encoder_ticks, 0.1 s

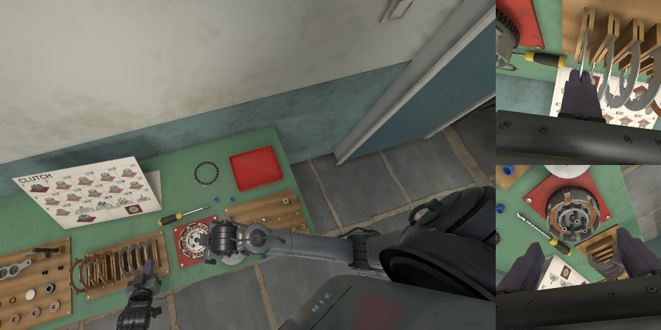R joints -9 7 -43 107 -7 -76 7, 306 45 981, 21 26 -94, -70 71 5, 94. L joints -18 31 -18 87 -11 -12 23, 400 274 866, 65 -27 -71, 38 92 0, 1. Torso joints 667. Base. Head -39 69. Camera 203 -36 1774, 28 -23 -93, -64 -77 0
1943,2128,1557,3271,1965,1178,2122,94,1847,2402,1838,3037,1921,1906,2305,1,667,0,0,2048,1599,2830

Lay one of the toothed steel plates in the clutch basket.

1943,2128,1557,3270,1965,1178,2123,94,1831,2415,1849,3078,1916,1883,2318,0,667,0,0,2048,1599,2830
